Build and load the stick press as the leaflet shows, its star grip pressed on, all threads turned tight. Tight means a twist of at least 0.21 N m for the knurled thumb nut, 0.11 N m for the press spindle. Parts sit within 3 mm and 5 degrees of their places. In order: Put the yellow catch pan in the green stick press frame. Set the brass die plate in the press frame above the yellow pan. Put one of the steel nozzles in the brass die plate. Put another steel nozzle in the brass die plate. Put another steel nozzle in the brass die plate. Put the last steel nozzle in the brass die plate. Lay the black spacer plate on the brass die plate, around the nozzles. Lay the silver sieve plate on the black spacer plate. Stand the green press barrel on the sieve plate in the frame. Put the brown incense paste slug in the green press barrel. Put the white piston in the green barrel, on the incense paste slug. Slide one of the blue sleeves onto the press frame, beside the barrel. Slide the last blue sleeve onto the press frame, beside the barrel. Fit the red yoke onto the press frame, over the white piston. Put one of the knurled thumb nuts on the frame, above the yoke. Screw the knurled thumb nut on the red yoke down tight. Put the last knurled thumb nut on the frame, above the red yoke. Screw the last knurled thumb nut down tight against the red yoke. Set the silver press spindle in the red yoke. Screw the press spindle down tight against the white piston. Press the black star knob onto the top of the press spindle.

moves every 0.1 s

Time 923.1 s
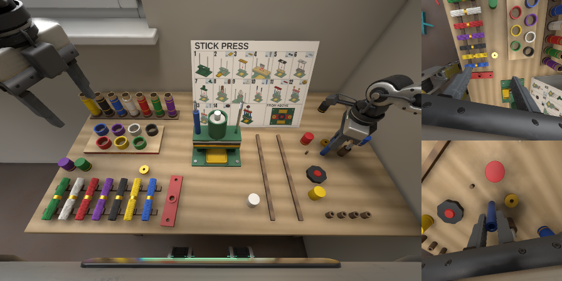C555 R603619330500600500550500586018e624533268 L437560310500600500534500594070e381528271 E500555

R499477500
R493468501
R485464501
R471465502
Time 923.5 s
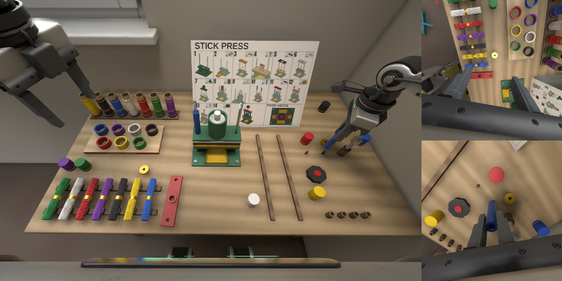C555 R599606330500600500550500586018e625529266 L436560310500600500534500594070e381528271 E500555

R459470502e494490513 Le500500501
R452474502e490489519
R451476502
R451475502
